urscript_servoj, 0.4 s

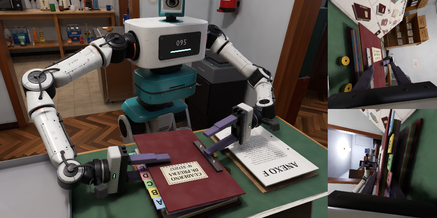R joints 58 71 -87 77 -4 70 -28, 461 -272 57, 19 97 -16, -3 -16 -99, 40. L joints 56 24 -68 82 131 -40 14, 494 -132 106, 0 -99 -17, 0 -17 99, 63. Torso joints 326. Base. Camera 907 -564 536, -74 48 -48, 53 85 2
servoj([1.0111, 1.2477, -1.5260, 1.3391, -0.0653, 1.2288, -0.4891]) # right
rq_move(175) # right
servoj([0.9770, 0.4120, -1.1913, 1.4293, 2.2915, -0.6932, 0.2467]) # left
rq_move(129) # left
set_torso([0.326])
set_base([0.000, 0.000, 0.0000])

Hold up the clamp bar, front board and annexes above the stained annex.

servoj([1.0075, 1.2161, -1.5104, 1.3676, -0.0463, 1.1831, -0.4903]) # right
rq_move(178) # right
servoj([0.9690, 0.4064, -1.1951, 1.4242, 2.2879, -0.6921, 0.2398]) # left
rq_move(127) # left
